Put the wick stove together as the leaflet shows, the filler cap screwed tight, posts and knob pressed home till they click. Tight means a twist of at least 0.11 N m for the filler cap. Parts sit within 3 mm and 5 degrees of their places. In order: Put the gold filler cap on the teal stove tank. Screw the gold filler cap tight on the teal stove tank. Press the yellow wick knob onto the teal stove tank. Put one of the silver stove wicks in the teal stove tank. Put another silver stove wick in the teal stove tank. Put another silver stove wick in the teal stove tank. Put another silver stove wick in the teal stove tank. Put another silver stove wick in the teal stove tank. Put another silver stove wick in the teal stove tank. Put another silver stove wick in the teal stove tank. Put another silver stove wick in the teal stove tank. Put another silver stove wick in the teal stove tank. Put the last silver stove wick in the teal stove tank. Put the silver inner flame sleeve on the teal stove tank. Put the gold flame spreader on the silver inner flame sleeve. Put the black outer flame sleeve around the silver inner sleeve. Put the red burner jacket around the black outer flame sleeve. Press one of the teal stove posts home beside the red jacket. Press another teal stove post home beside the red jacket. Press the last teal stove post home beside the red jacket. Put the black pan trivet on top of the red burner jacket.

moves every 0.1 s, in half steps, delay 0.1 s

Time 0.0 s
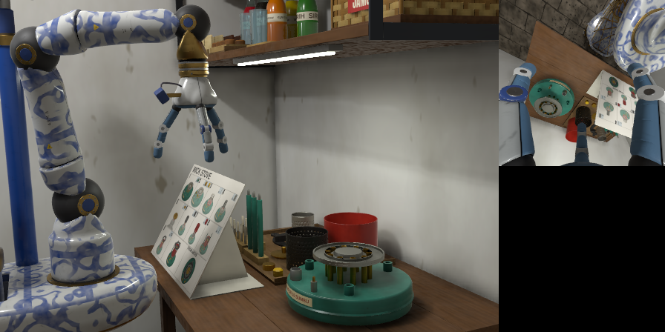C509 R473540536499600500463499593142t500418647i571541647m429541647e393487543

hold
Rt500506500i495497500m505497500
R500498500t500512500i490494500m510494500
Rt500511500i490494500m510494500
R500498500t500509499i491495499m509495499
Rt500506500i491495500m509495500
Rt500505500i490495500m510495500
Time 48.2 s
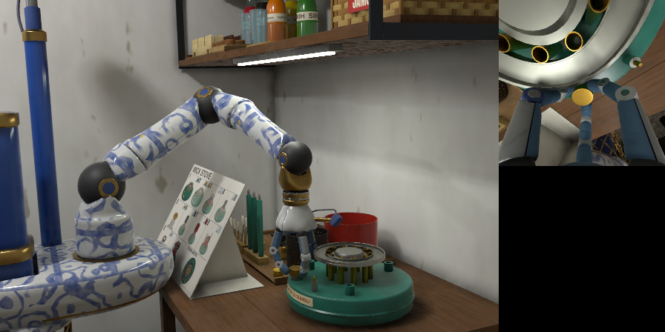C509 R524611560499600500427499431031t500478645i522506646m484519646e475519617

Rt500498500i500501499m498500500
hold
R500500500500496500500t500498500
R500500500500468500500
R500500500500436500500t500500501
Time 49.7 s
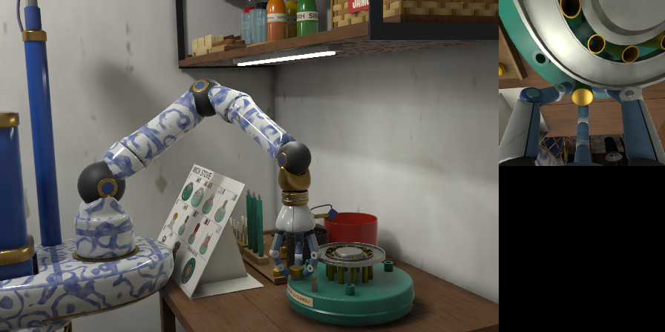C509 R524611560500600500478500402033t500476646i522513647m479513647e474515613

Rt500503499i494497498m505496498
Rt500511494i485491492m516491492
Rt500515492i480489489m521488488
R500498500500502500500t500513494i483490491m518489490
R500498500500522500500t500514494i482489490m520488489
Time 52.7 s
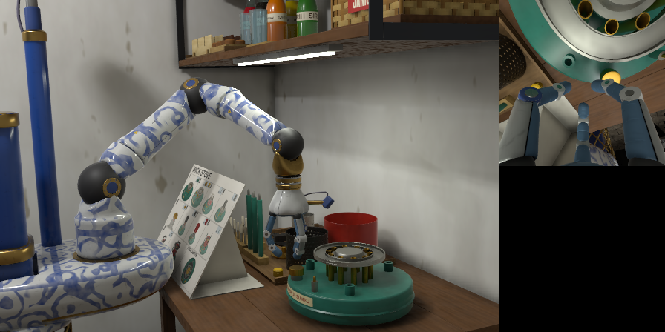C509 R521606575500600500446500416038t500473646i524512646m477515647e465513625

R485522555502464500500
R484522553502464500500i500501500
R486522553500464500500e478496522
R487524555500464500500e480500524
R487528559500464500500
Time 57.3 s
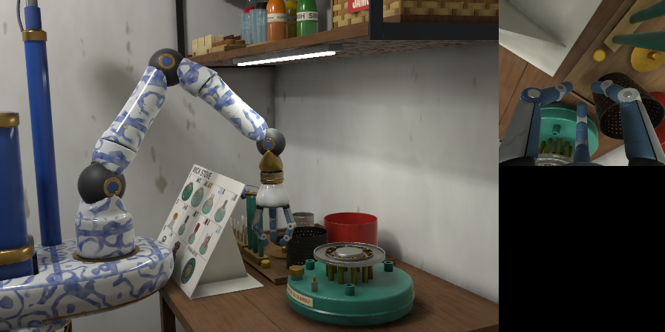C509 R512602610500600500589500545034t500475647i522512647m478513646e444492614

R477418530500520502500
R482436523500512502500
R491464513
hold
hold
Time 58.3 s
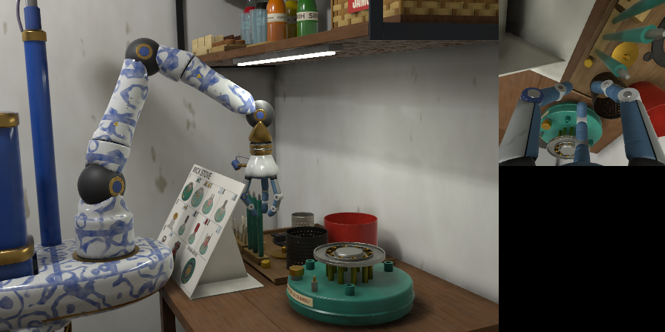C509 R507593616500600500594500533034t500475647i522512647m478513646e438489615

R500580498
R498580500
R500578500
R500574500
R500560500
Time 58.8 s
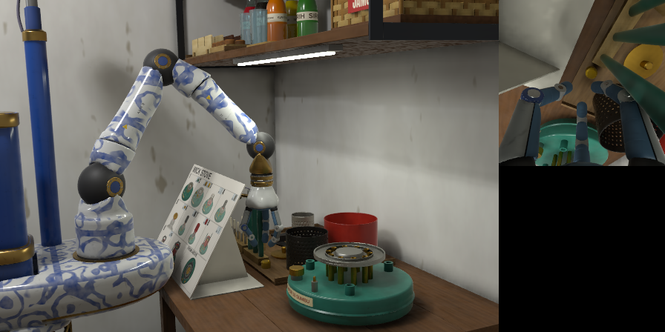C509 R507614615499600500595501533034t500475647i522512647m478513646e449497621

R498544500
R498530500
R500522498
R500512500
R500510496
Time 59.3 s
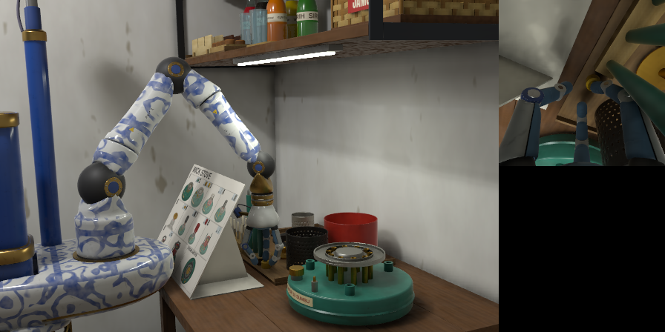C509 R507623616500600500595500533033t500475647i521512645m478513646e453500622

R501508490
R503508482i502502502
R506508478
R506508480i502503503
R504508480e508508505
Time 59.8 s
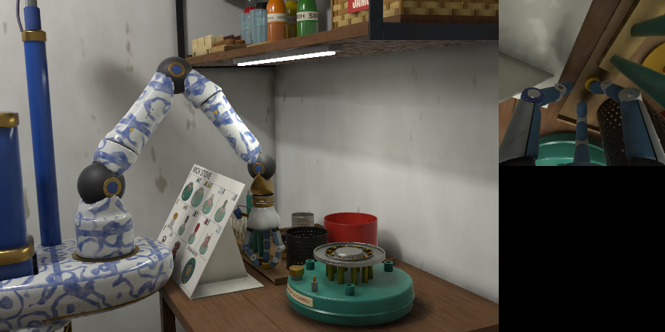C509 R507623613500600501595499533033t500475647i521511645m478513646e454500620

R504508480
R503508486i504504504
R502506494
R500494498i507505505
R500482502
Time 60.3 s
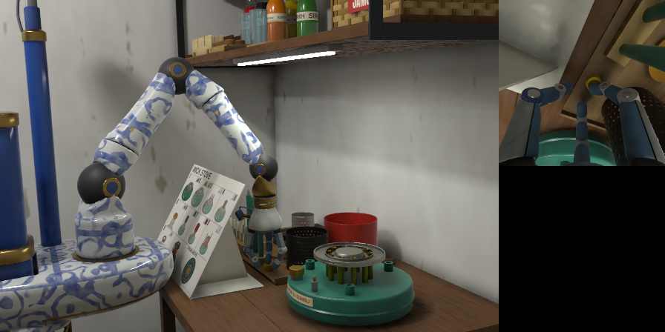C509 R508623610500600501595500533031t500475647i518511646m478513646e454500619

R501478510i506505503
R503480518i500500499
R508490529i498498498
R509500537i497497498
R506504527i498498498
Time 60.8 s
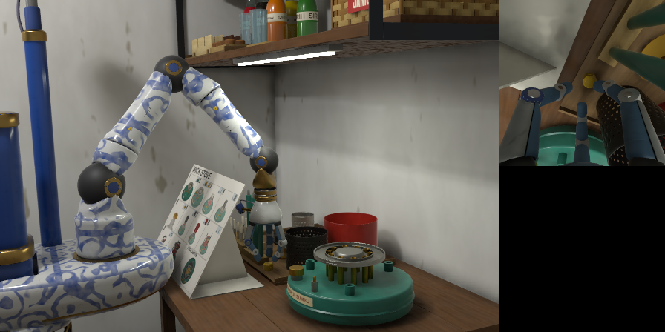C509 R509619614500600500595500533035t500475647i523514648m478513646e452500622

Ri499499499
hold
hold
R500514500
R500530500
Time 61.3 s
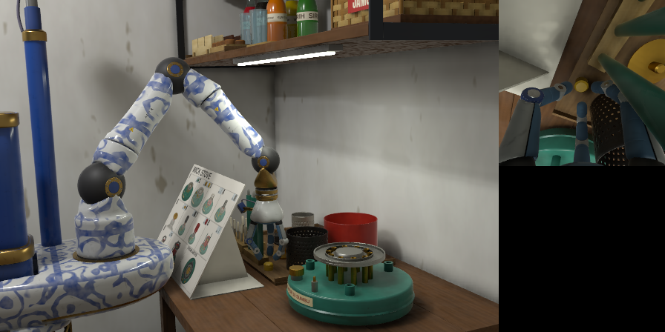C509 R510620617500600500595500533034t500475647i522513647m478513646e453500623

R500534498
R500526500
R500514500
hold
hold
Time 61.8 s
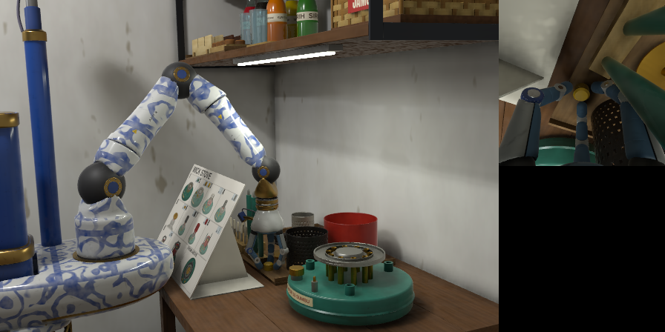C509 R510626617500600500595500532034t500475647i522513647m478513646e456503623

hold
Rt500506500i496497500m504498500
hold
Rt500506500i495497500m504498500
Rt500506500i495497500m504497500
Rt500506500i495497500m504497500
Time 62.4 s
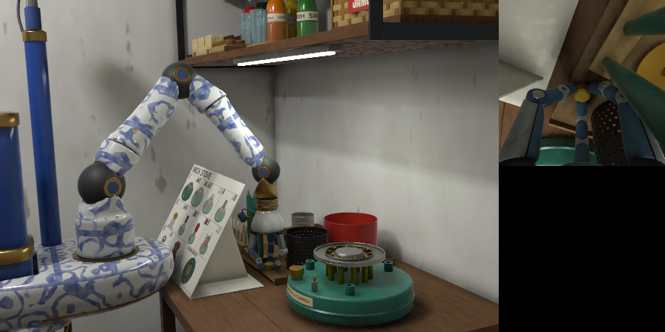C509 R510626617500600500595500533024t500481647i518510647m482511647e456503623

Rt500508496i489494495m510494495
Rt500524485i470483477m530483478
Rt500537470i457475454m543475456
R500488498t500540466i455474447m545474449
R500466498t500538468i455474449m544474450
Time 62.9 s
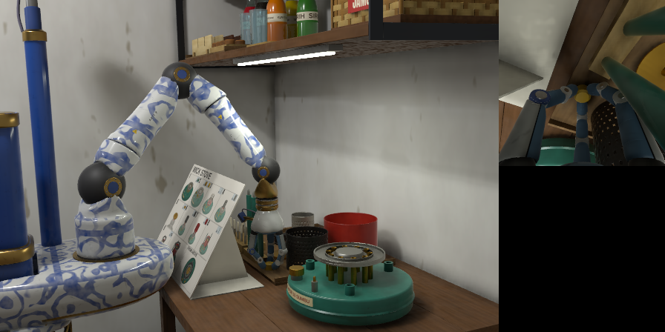C509 R510626617500600500595500533017t500485645i515509646m485510646e455503623

R500446500t500537469
R500438500t500536470
R500434500
R500434500e465476491
R507442483500498500500
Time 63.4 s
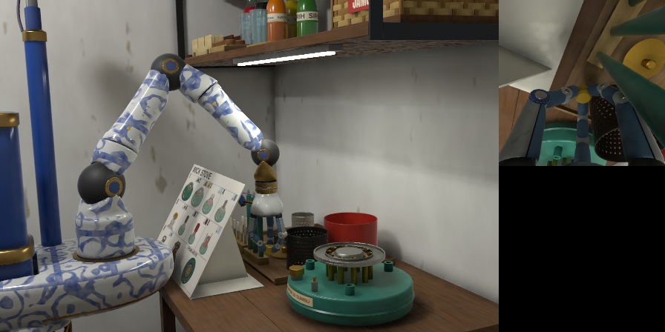C509 R510611616500600500595500533017t500486645i515509646m485511645e447496620

R522456450500496502500
R533468420500492502500
R536476407500488500500
R536478403498484500500
R534480398498482500500
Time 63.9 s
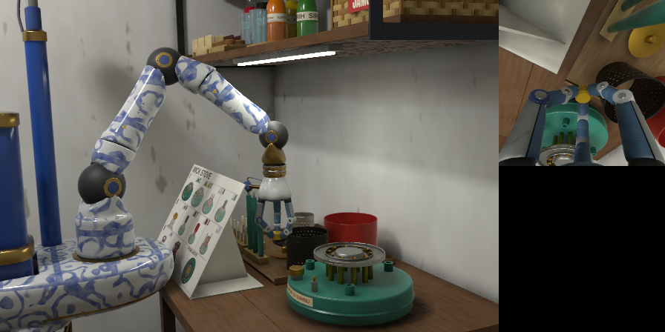C509 R516601600500600501592500539017t500486645i515509646m485511645e451494611

R532482398498480500500t500536471i455475448m543472450
R530482398500480500500e533510465
R528482398500480500500
R526484398500480500500
R525486396498482500500
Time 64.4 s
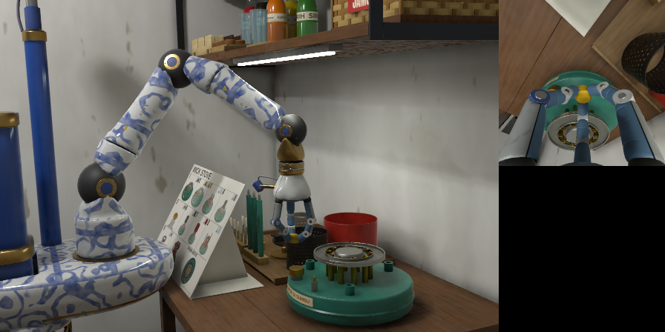C509 R525597573499600501583500555017t500486645i515509646m485511645e460497600

R525486396498482498500
R523490395498484498500
R519494395500488500500
R513508411500492500500
R509524441e526528474
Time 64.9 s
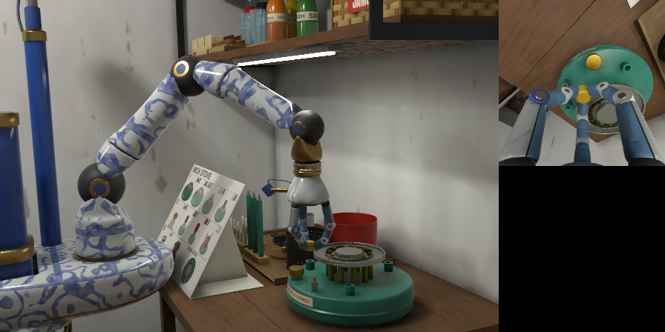C509 R531594546499600501575500567017t500486645i515509646m485511645e469503586

R505526468e519520490
R503514488
hold
hold
R500500502
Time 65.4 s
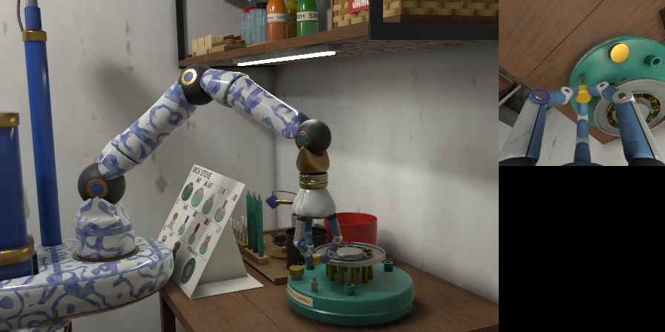C509 R532598540500600501574500567017t500486645i515509646m485511645e471506584

R498510500502500498500
R494526500508500497500
R492534499510500497500t500536472i455475447m543472450
R496528498506500498500
R500520500
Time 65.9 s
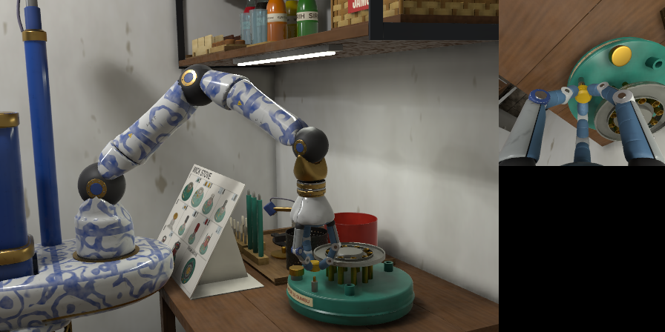C509 R531603540501600505574495567017t500486645i515509646m485510645e472507581

R500516500
R498514500
R498518500
R500520500
R500520500
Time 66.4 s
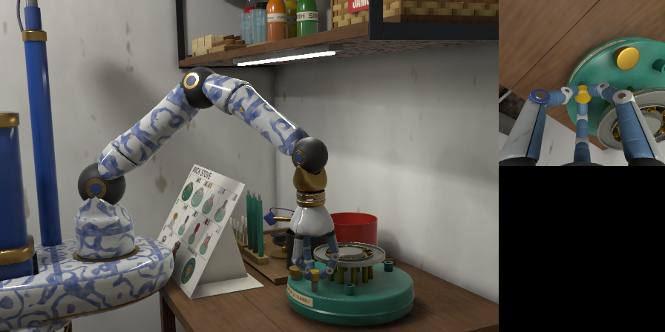C509 R531608539501600506574495567017t500486645i514510646m484510645e474509581

R500526502
R500534502t500537469i456473450m544474451
R500536502
Rt500536470i457474452m545474452
R502526502
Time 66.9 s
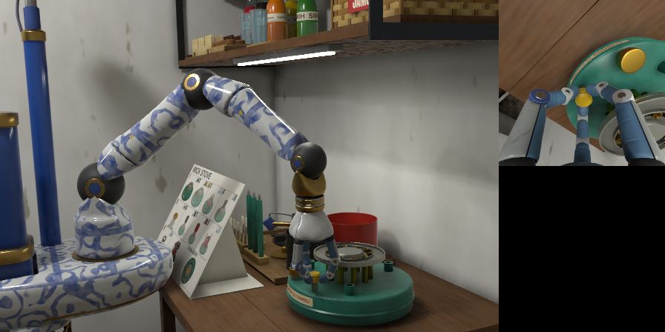C509 R531610539502600505574495567015t500488643i515507645m485512644e474509580

hold
R502526504502498504500t500533473m543471454
hold
hold
R502510506
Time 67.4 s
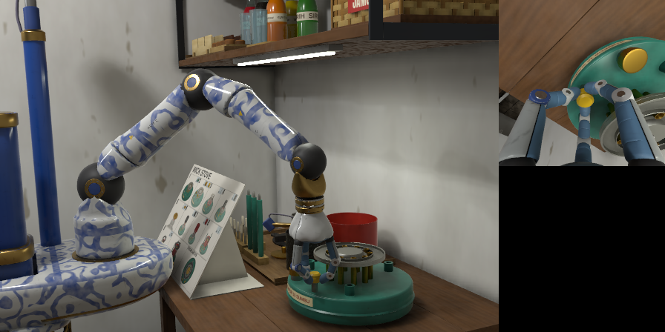C509 R531610539502600506574495567015t500489642i516503644m487515644e474509580

R502498506
R502496506
hold
hold
R502496506t500519489i472489481m525481482
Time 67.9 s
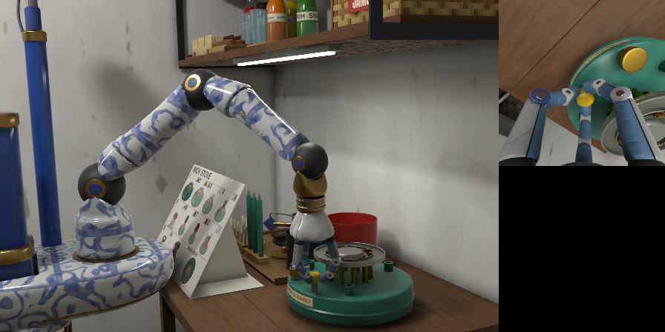C509 R531610539501600506574495567015t500489642i517500644m488515644e474509580

Rt500499500i499500500m500499500
Ri500501500m499500500
Rt500499499i500502500m499500500
Rt500500499i501502500m499501500
R500498504i501502500
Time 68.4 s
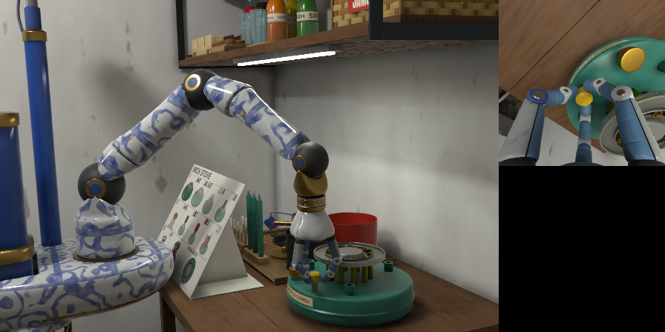C509 R531609539501600506574495567021t500485643i519501645m485516645e474509580

hold
R500496502
R502486502496500500500t500502498
R504474504494500502500t500503498
R504468504492500501500
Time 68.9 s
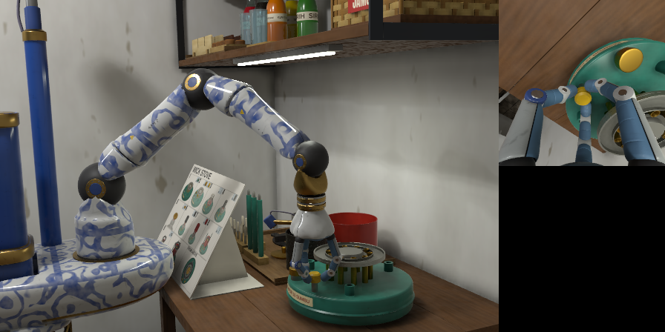C509 R531607540501600504574497568024t500483643i520502645m485517645e473508582

R506468504492500501500t500504498
R502480502t500498501i501504500m500498500
Rt500494504i501506501m497496501
Rt500492504i501507501m496496501
Rt500493503i501505501
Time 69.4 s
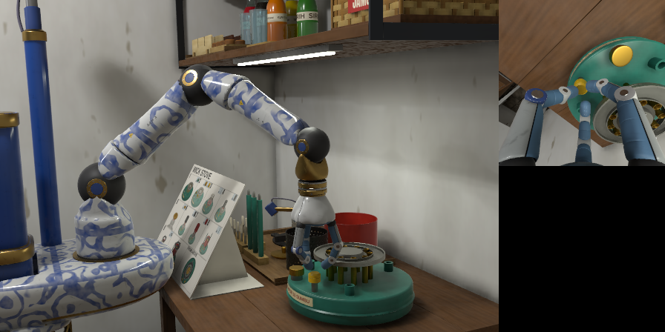C509 R532602540500600500574500568024t500482644i520507645m483514645e472507584

Rt500499502i497502501m499497501
Rt500503501i496500501m502497501
Rt500504500i496499500
Rt500505500i495498500m504497500
Rt500505500i495498500m505497500
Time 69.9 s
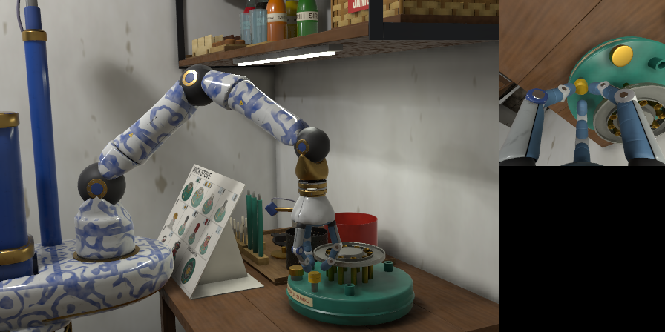C509 R532602540500600500574500568022t500482646i517509647m483510647e472507584

Rt500505500i496498500m505497500
Rt500505500i495497500m505497500
Rt500505500i495497500m505497500
Rt500505500i495497500m505497500
Rt500505500i495497500m505497500
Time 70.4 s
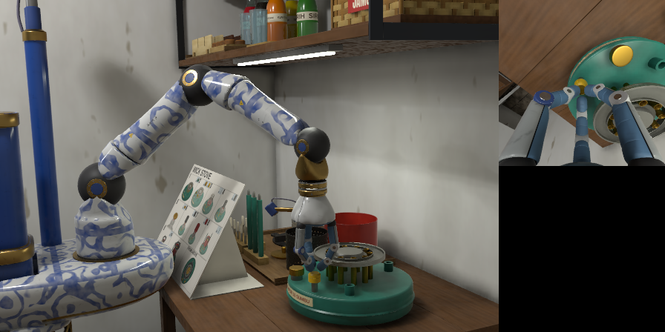C509 R532602540500600500574500568006t500490647i510506647m490506647e472507584

Rt500505500i495497500m505497500
Rt500505497i494496496m507496496
R500502500t500511494i486492491m514492491
R500510500t500505498i494496497m506496497
R500518500
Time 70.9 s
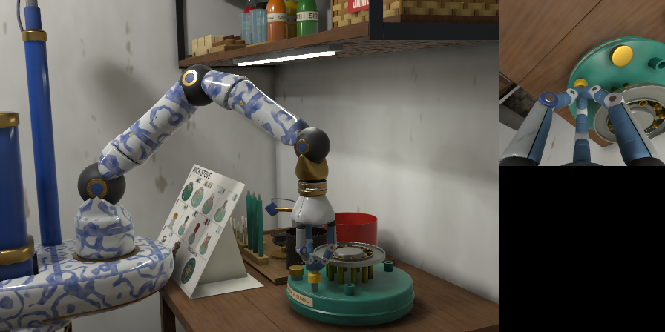C509 R532603540500600500574500568000t500493646i506504647m494504647e472507584

R500520500m506497497
R500526500t500512493i485491490m515491490
R500534500t500528480i467481469m533481469
R500540500t500539464i457475443m543475443
R502540500t500540462i456474439m544474439
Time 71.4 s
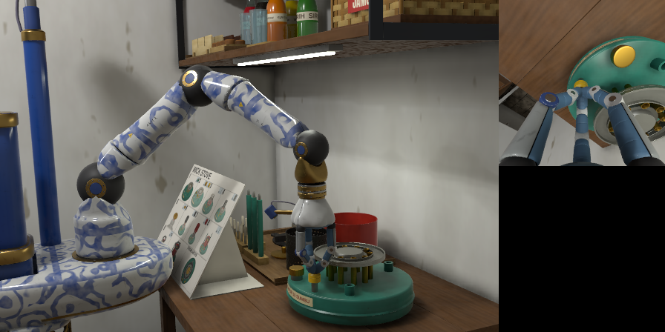C509 R532604540501600500574500568000t500495646i505503646m495503646e473507583

Ri457474441m543474441
hold
hold
R502520502e507510507
R502500502
R502482502
